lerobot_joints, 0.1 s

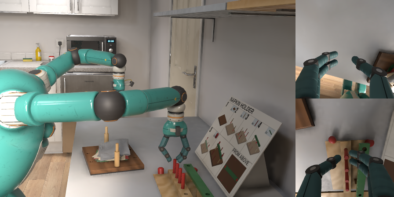R joints 118 61 -83 75 99 -87 40, 622 -228 79, 0 -1 -100, 100 -1 0, 19, tips 0 -17 144, 12 19 146, -12 19 146. L joints 128 90 -88 112 -72 89 -26, 471 290 144, -1 0 -100, 26 -97 0, 34, tips 0 26 146, 12 -25 147, -12 -25 146. Torso joints 358. Base. Camera 295 -1336 559, 19 96 -22, 98 -19 3
{"right_j1.pos": 117.5, "right_j2.pos": 61.1, "right_j3.pos": -83.0, "right_j4.pos": 74.7, "right_j5.pos": 99.4, "right_j6.pos": -87.0, "right_j7.pos": 40.0, "right_grip.pos": 15, "right_thumb_x.pos": 0.0, "right_thumb_y.pos": -17.5, "right_thumb_z.pos": 143.8, "right_index_x.pos": 11.5, "right_index_y.pos": 18.5, "right_index_z.pos": 145.7, "right_middle_x.pos": -11.5, "right_middle_y.pos": 18.8, "right_middle_z.pos": 145.7, "left_j1.pos": 128.4, "left_j2.pos": 89.7, "left_j3.pos": -88.2, "left_j4.pos": 112.0, "left_j5.pos": -72.2, "left_j6.pos": 88.9, "left_j7.pos": -25.9, "left_grip.pos": 27, "left_thumb_x.pos": 0.0, "left_thumb_y.pos": 26.0, "left_thumb_z.pos": 145.5, "left_index_x.pos": 11.5, "left_index_y.pos": -24.9, "left_index_z.pos": 146.7, "left_middle_x.pos": -11.5, "left_middle_y.pos": -25.0, "left_middle_z.pos": 146.3, "t1.pos": 357.7, "forward.pos": 0.0, "left.pos": 0.0, "turn_left.pos": 0.0}

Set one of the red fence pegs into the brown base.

{"right_j1.pos": 116.8, "right_j2.pos": 61.0, "right_j3.pos": -83.0, "right_j4.pos": 74.9, "right_j5.pos": 99.1, "right_j6.pos": -86.3, "right_j7.pos": 40.1, "right_grip.pos": 18, "right_thumb_x.pos": 0.0, "right_thumb_y.pos": -21.5, "right_thumb_z.pos": 145.8, "right_index_x.pos": 11.5, "right_index_y.pos": 20.5, "right_index_z.pos": 146.7, "right_middle_x.pos": -11.5, "right_middle_y.pos": 19.3, "right_middle_z.pos": 146.4, "left_j1.pos": 128.4, "left_j2.pos": 89.8, "left_j3.pos": -88.2, "left_j4.pos": 112.0, "left_j5.pos": -72.2, "left_j6.pos": 88.9, "left_j7.pos": -25.9, "left_grip.pos": 27, "left_thumb_x.pos": 0.0, "left_thumb_y.pos": 26.3, "left_thumb_z.pos": 145.3, "left_index_x.pos": 11.5, "left_index_y.pos": -24.7, "left_index_z.pos": 146.8, "left_middle_x.pos": -11.5, "left_middle_y.pos": -25.2, "left_middle_z.pos": 146.2, "t1.pos": 357.7, "forward.pos": 0.0, "left.pos": 0.0, "turn_left.pos": 0.0}
